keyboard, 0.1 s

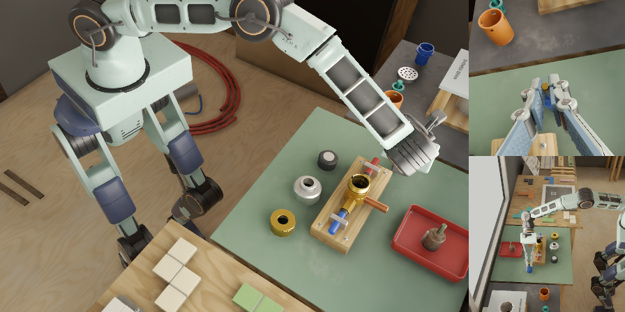R 400 773 645, 35 71 61, 87 0 -50, 9. Base. Camera 851, 0 78 63, 100 0 0

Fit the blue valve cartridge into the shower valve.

> r10 x9
